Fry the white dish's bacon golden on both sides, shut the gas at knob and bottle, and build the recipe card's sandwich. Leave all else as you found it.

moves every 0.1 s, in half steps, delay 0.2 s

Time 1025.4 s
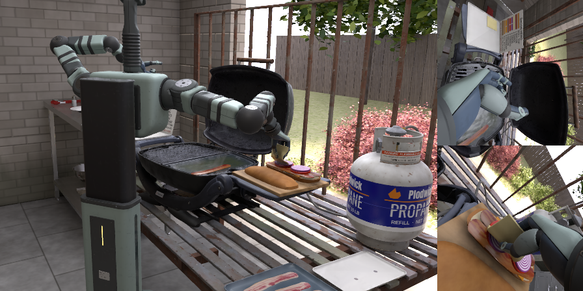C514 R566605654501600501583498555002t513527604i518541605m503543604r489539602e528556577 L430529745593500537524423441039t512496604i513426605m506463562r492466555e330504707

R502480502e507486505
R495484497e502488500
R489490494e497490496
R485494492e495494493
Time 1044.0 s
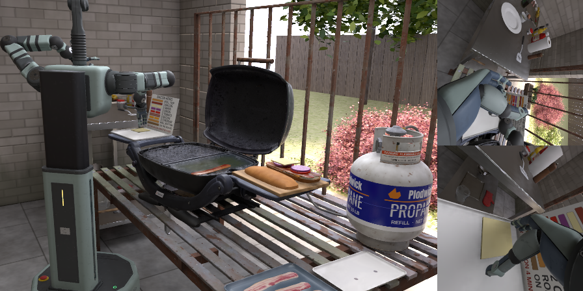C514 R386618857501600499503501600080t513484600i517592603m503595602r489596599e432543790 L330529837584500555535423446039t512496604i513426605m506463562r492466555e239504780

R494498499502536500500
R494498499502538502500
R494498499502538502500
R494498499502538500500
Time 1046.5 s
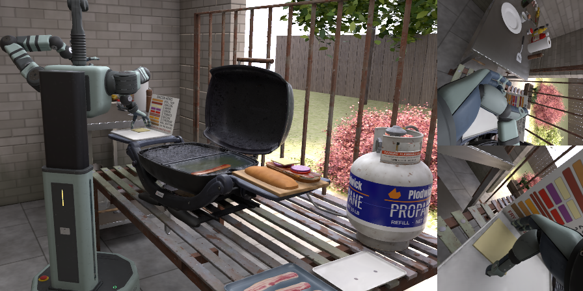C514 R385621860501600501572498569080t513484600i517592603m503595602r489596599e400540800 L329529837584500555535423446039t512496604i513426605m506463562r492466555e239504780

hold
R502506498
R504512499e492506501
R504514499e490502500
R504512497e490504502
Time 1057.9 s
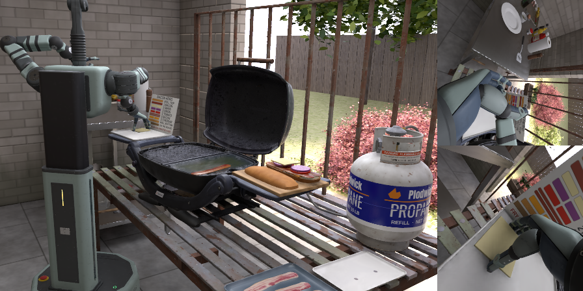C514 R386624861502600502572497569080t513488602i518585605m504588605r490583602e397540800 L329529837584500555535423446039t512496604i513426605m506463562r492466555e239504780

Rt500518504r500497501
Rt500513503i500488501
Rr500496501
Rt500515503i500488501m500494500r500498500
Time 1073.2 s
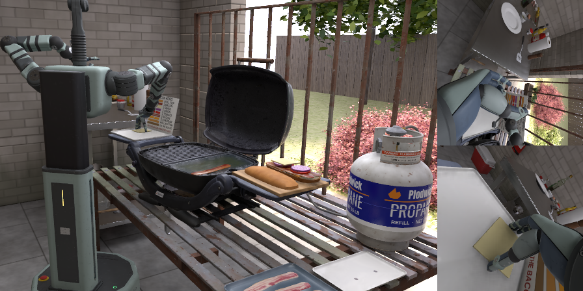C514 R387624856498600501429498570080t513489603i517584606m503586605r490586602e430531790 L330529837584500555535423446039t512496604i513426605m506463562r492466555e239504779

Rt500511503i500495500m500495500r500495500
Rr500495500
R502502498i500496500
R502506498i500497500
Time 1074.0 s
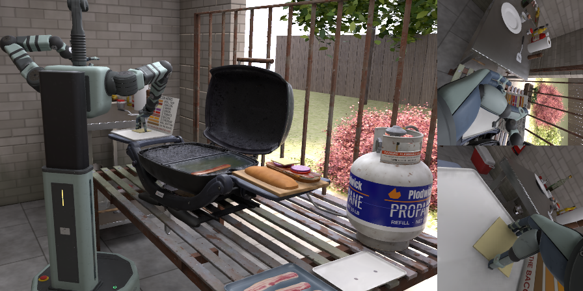C514 R387623856498600502429497570075t513492604i517580607m504581605r490583602e430531790 L330529836584500555535423446039t512496604i513426605m506463562r492466555e239504780

R502512498t500515503i500495500
hold
Rt500516503i500495500m500498500
Rt500517503i500495500m500498500
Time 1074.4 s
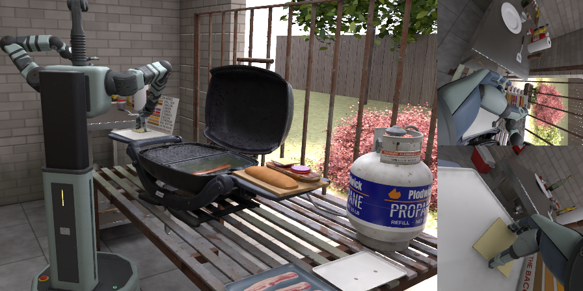C514 R387623856499600502429498570071t512495605i517578607m504579606r490583602e429531790 L330529836584500555535423446039t512496604i513426605m506463562r492466555e239504780

hold
R503512495t501516502i500498500m500498500
R503506495t500508502i500503499m500502500r500503500
R501500496t500495498i500513496m500510498r500508499
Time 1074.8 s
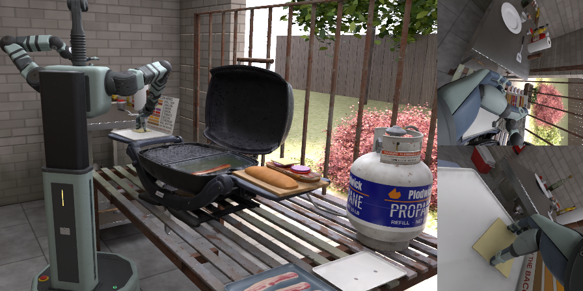C514 R387623856499600502429498570065t512499606i517575608m504579606r490583602e429531790 L330529836584500555535423446039t512496604i513426605m506463562r492466555e239504780

R501500496t500486495i500519494m500515497r500510498
R500498498t500483494i501519493r500508498
Rt501484494i501512495
R499496496t500493497r500502499
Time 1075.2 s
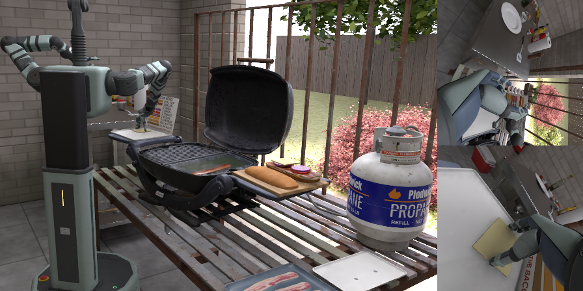C514 R387623856499600501429499570080t512490603i517588605m504591603r490593601e429530790 L330529837584500555535423446039t512496604i513426605m506463562r492466555e239504780

Rt500499499i500503498m500501500
Rt500502501
hold
hold
R504502497497500505500i500503498
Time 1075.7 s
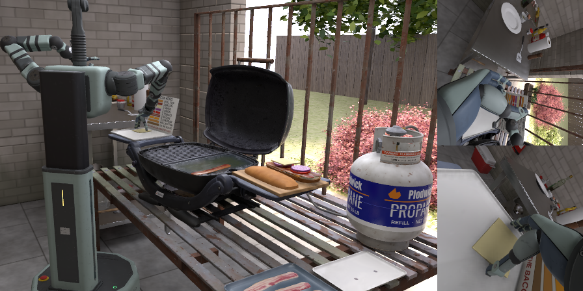C514 R387623856499600501429498570080t513485601i518591604m504594603r490594600e429530790 L330529837584500555535423446039t512496604i513426605m506463562r492466555e239504779

R506504497493500507500
R505504495491500510500
R504504497491498510500
R502506498
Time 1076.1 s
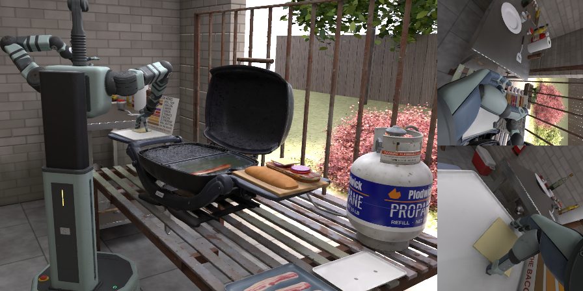C514 R388624855493600496429498570080t513485601i517591604m504594603r490594600e430532790 L330529837584500555535423446039t512496604i513426605m506463562r492466555e239504779

R500508498498500502500
R500506498
hold
hold
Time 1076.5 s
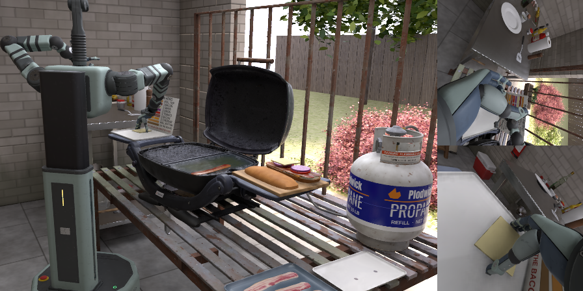C514 R388625855491600495428497570080t513485601i517591604m504594603r490594600e431534790 L330529837584500555535423446039t512496604i513426605m506463562r492466555e239504779

hold
Rt500504502i500496502m500497502r500496502
Rt500507503i500494502m500494503r500493502
Rt500510504m500490503r500490502
Rt500512503i500495501m500488502r500490501
Rt500505501i500495500m500488501
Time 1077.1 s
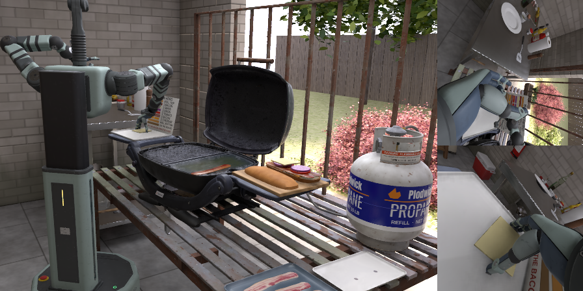C514 R387625855491600495428497570080t513487602i517586605m504593604r490590601e431534790 L330529837584500555535423446039t512496604i513426605m506463562r492466555e239504779

R501504496t500502501i500498501m500501500r500499500
Rt500506502i500495502r500498501
Rt500511503i500494502
Rm500502500
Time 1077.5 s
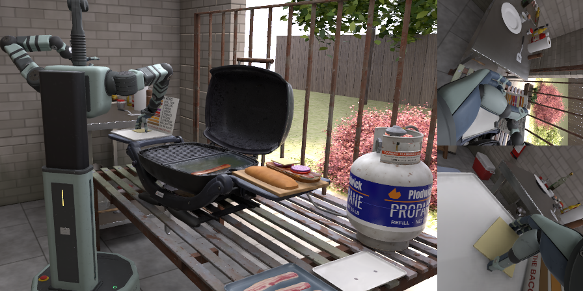C514 R387624856491600496428497570080t513489603i517585605m504587605r490584602e431534790 L330529837584500555535423446039t512496604i513426605m506463562r492466555e239504780

Ri500492502m500497501r500498500
Ri500492501
Rt499511503i500491501m500495501
hold
Rt499508502i500494501m500498501
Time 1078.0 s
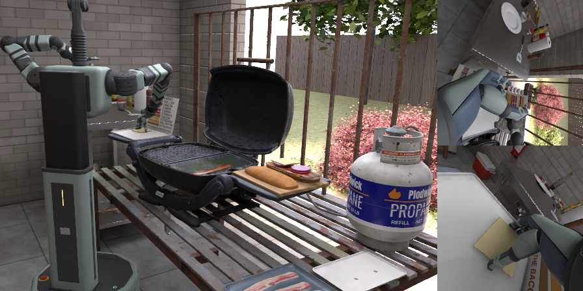C514 R387624856491600495428497570080t513491604i518584606m504589605r490584602e431534790 L330529837584500555535423446039t512496604i513426605m506463562r492466555e239504780

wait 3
R501504496
hold
R501502496
hold
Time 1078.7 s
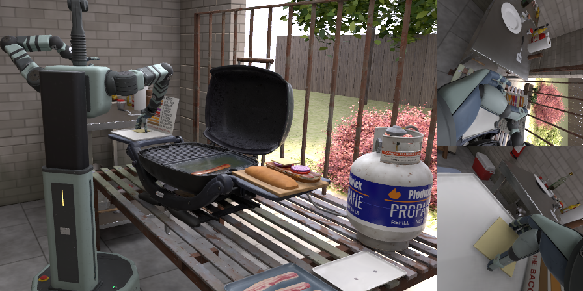C514 R387624855491599495429497570080t513491604i518584605m504589605r490584602e431534790 L330529837584500555535423446039t512496604i513426605m506463562r492466555e239504780

hold
R501500496
hold
Rt501507502i500493501
R500500498
R500498498
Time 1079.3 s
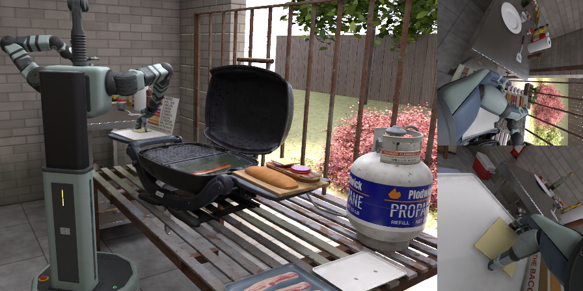C514 R387624855491599495429497570080t513491604i518584605m504588606r490584602e431533790 L330529837584500555535423446039t512496604i513426605m506463562r492466555e239504779

hold
hold
Rt500507502i500496501m500498500
Rt499506502i500495501m500497500r500499500
Rt499507502i500494501r500498500
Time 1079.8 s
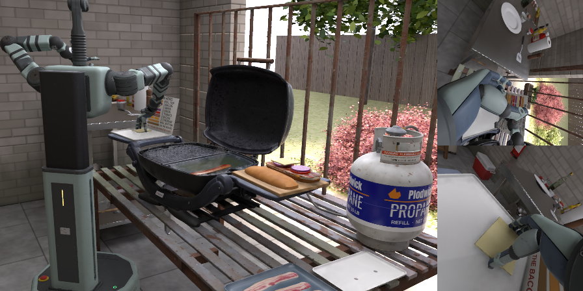C514 R387624855491599495428497570078t513494605i518582605m504588606r490583602e431533790 L330529837584500555535423446039t512496604i513426605m506463562r492466555e239504779

hold
Rt500503501
R500502498r500499500
R498502500r500499500
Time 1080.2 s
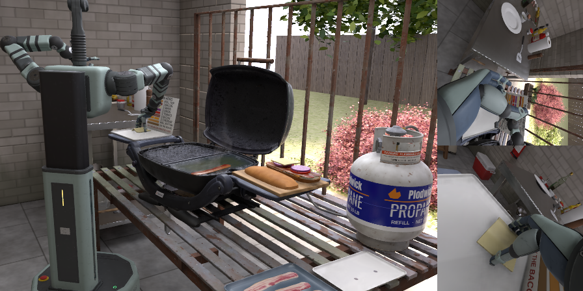C514 R387624855491599495428497570071t512499606i518581606m504585606r490582602e431533790 L330529837584500555535423446039t512496604i513426605m506463562r492466555e239504779

R498500500
R498500500r500498500
R496500501
R498500500
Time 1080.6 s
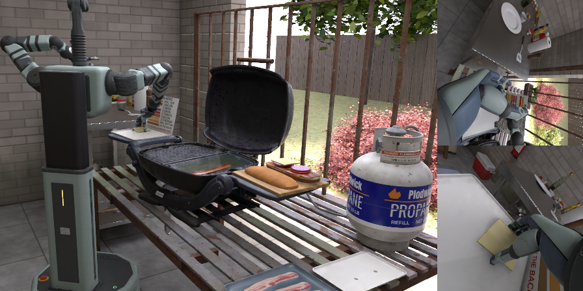C514 R387624856491599495428497570071t513499606i518579606m504585606r490581602e430533790 L330529837584500555535423446039t512496604i513426605m506463562r492466555e239504779

R500500500i500498500r500499500
Rr500499500
R500500498
Rm500499500r500499500
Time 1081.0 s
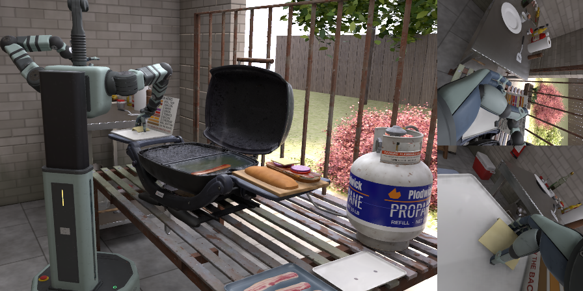C514 R386624856491600495428498570069t513499606i518578606m504585606r490579602e429533790 L330529837584500555535423446039t512496604i513426605m506463562r492466555e239504779

Rr500499500
hold
R500500498502500498500r500499500
R500498498503500495500i500498500r500499500
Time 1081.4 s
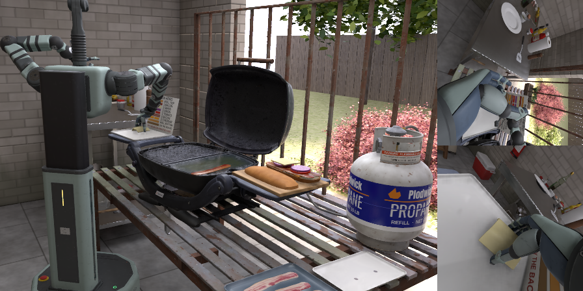C514 R386624856492600495428498570069t513499606i518578606m504584606r490578602e429533791 L330529837584500555535423446039t512496604i513426605m506463562r492466555e239504779

R499498496503500495500
R499498496503500495500r500499500
R500498498503500495500t500502500
R500496498503500495500
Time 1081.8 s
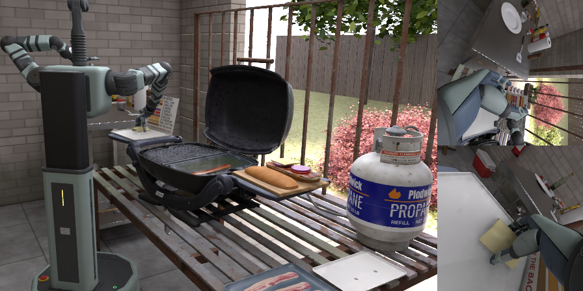C514 R386624856495600497428498570068t513499606i518577606m504584606r490577602e429532791 L330529837584500555535423446039t512496604i513426605m506463562r492466555e239504779

hold
R502498498502500500500m500499500r500499500
Rt500501500i500498500
hold
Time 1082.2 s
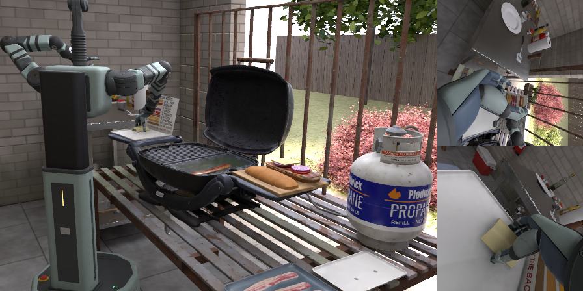C514 R386623856497600499428499570067t513501606i518577606m504584606r490577602e429531791 L330529837584500555535423446039t512496604i513426605m506463562r492466555e239504779

R500498498
Rr500499500
hold
Rt500499500
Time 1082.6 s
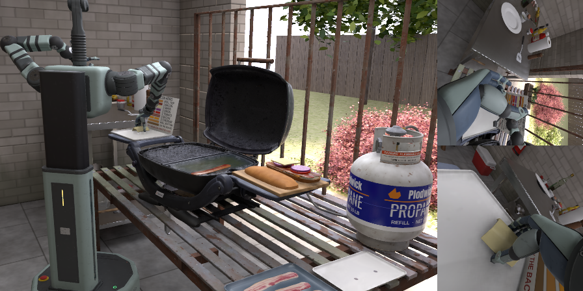C514 R386623856497600499428498570065t513501606i518576606m504583606r490576602e429531790 L330529837584500555535423446039t512496604i513426605m506463562r492466555e239504779

hold
hold
R500498498502500502500t500503500m500499500
Ri500498500
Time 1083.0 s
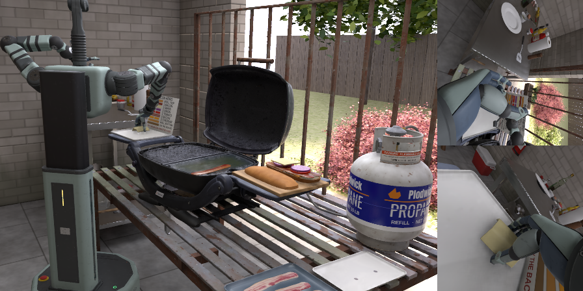C514 R386623857497600499428498570067t513500606i518575606m504583606r490575602e429531791 L330529837584500555535423446039t512496604i513426605m506463562r492466555e239504779

R498498498502500502500
Rt500502500m500498500r500499500
R498498500t500502500i500498500
R498498500500500502500t500502500
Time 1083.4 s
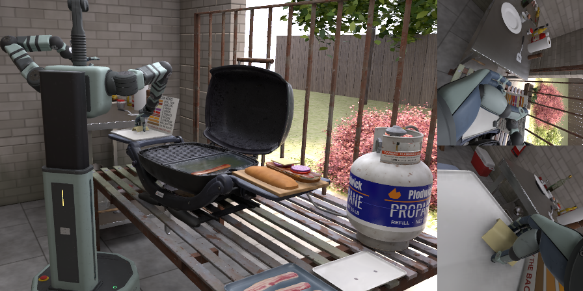C514 R386623857496600500428497570063t513503606i518574606m504582606r490575602e429531790 L330529837584500555535423446039t512496604i513426605m506463562r492466555e239504779

R498498500502500502500t500502500m500499500r500499500
R500498498502500502500t500502500i500498500m500499500
R500498498m500498500r500499500
Rt500502500
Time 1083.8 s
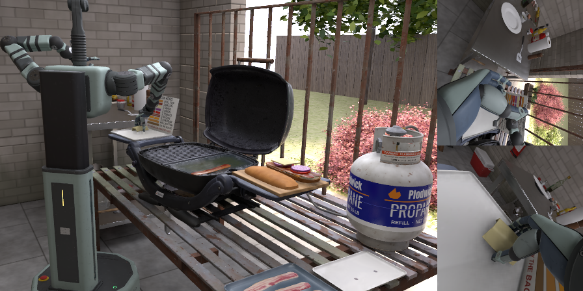C514 R385623857494600501428495570059t513504606i518573606m504580606r490574602e429532790 L330529837584500555535423446039t512496604i513426605m506463562r492466555e239504779

Ri500498500r499499500
hold
Rt500503500i500497500m500499500r500499500
Rr500498500
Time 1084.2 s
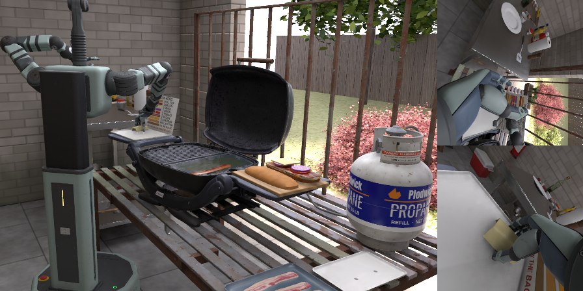C514 R385623857494600501428495570057t513506606i518572606m504579606r489573602e429532790 L330529837584500555535423446039t512496604i513426605m506463562r492466555e239504779

R500498498502500502500t500503500m500498500
Rt500503500i500497500
R500498498502500502500t500503499m500498499r500499500
Rt500503499m500498499r500499500
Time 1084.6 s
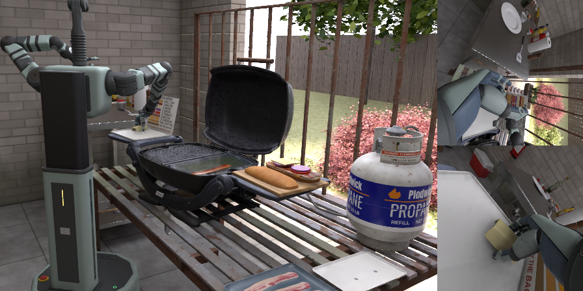C514 R385623857494600502428494570053t513508606i518570606m504578606r489572602e430532790 L330529837584500555535423446039t512496604i513426605m506463562r492466555e239504779

R500498498500500502500t500504499i500497499m500497499
R498498500502500502500t500505499i500494499m500495500r500499500
R500498500502500502500t500506499i500493499m500494500r500499500
R500498498t500506499i500494500m500494500
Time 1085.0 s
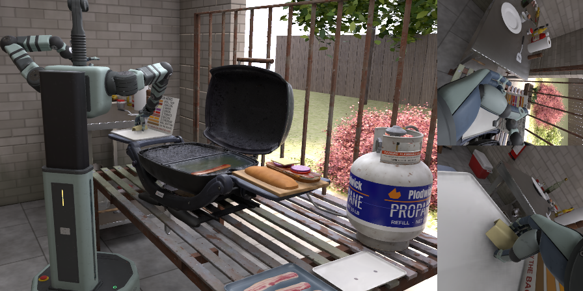C514 R385623858493600503429492570046t513511605i518567605m504574605r489571602e430533790 L330529837584500555535423446039t512496604i513426605m506463562r492466555e239504779

Rt500506500i500494500m500495500r500499500
Rt500503500m500496500
Rt500501500
Ri500498500m500497500
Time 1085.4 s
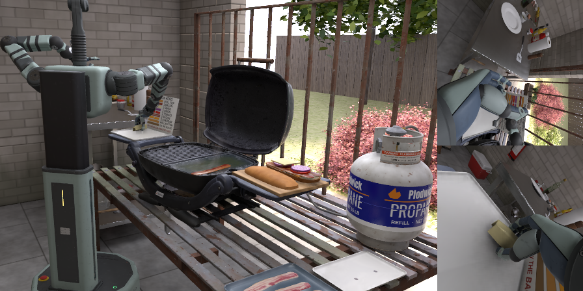C514 R385623858492600504429492569034t513517604i518560605m504567605r490570602e430533790 L330529837584500555535423446039t512496604i513426605m506463562r492466555e239504779

hold
Ri500499500m500499500
Ri499500500m500501500
Ri500501500m500502500
Rt500499500m500502500r500501500
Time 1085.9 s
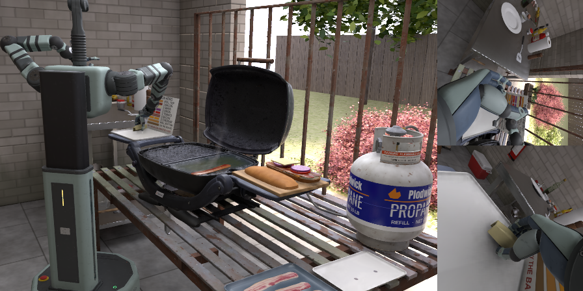C514 R385623858492600504429492569033t513516604i518559605m504565605r490570602e430533790 L330529837584500555535423446039t512496604i513426605m506463562r492466555e239504779

Ri500502500m500502500r500502500
Rt500498500m500502500
Ri500502500
hold
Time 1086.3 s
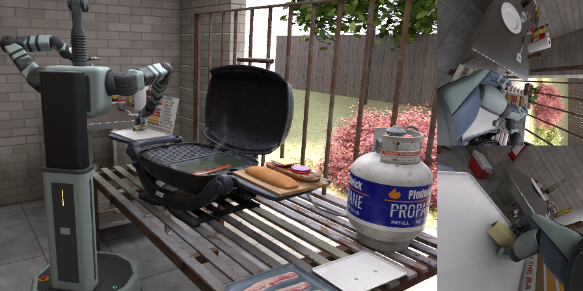C514 R385623858492600504429492569036t512515604i518561605m504567605r490571602e430533790 L330529837584500555535423446039t512496604i513426605m506463562r492466555e239504779

Rt500499500m500499500r500499500
Rm500498500r500498500
Ri500499500r500497500
Rr500497500
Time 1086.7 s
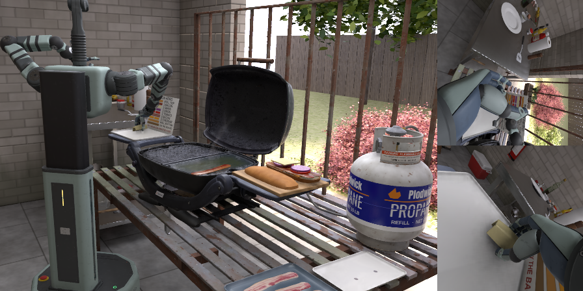C514 R385623858492600504429492569040t512513604i518563605m504568605r490571602e430533790 L330529837584500555535423446039t512496604i513426605m506463562r492466555e239504779

Rr500497500
Ri500501500m499499500r500499500
Rt501502500i500499500m499500500r500496500
Rt501506500i500497500m500499500r500493500
Rt501507500i500496500r500492500
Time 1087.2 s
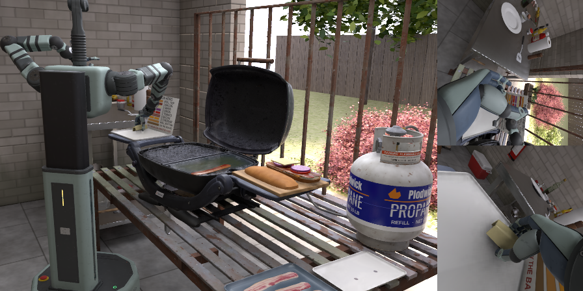C514 R385623858492600504429492569039t512513604i518563605m503566605r490568602e430533790 L330529837584500555535423446039t512496604i513426605m506463562r492466555e239504779

Ri500496500m500499500
Rt500505499i500496499m500497500r500496500
Rr500497500
Rt500501500r500497500
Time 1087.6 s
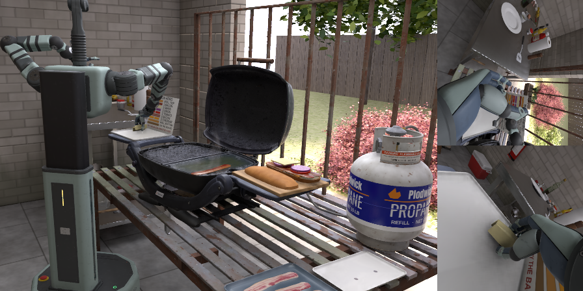C514 R385623858492600504429492569031t513519604i518560605m503565605r490560602e430533790 L330529837584500555535423446039t512496604i513426605m506463562r492466555e239504779

Ri500499500
Rr500498500
Rt500499500
hold
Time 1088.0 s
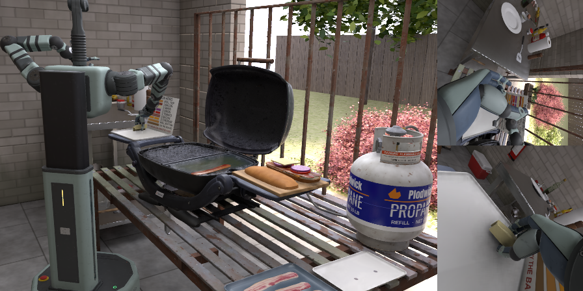C514 R385623858492600504429492569029t513519604i518558605m503563605r490557602e430533790 L330529837584500555535423446039t512496604i513426605m506463562r492466555e239504779

Rm500499500r500499500
hold
R502496498
R502492498
